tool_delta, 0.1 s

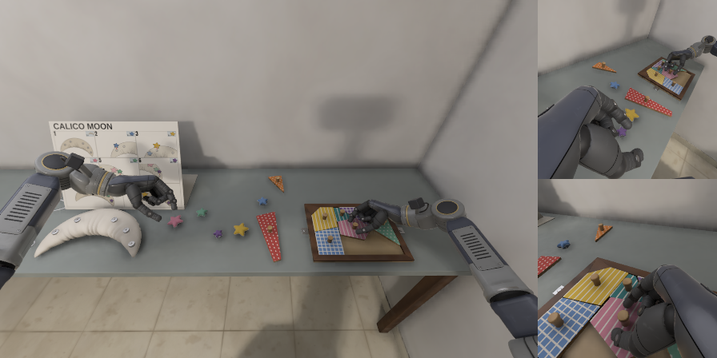R 275 571 427, -69 71 -16, -24 -1 97, 18, tips 15 24 124, 15 69 126, 6 44 74, -10 40 66, -21 39 59. L -262 428 363, 62 63 -47, -60 0 -80, 17, tips 15 -24 124, 15 -69 125, 6 -44 74, -10 -40 66, -22 -39 59. Base. Head 0 41. Camera 1359, 0 66 75, 100 0 0

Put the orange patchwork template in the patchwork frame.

R505500495500500500501t500499500i500500500m500500500r500500500l500500500 L500500500500500500499t500500500i500500500m500500500r500500500l500500500 B500500500 E500500
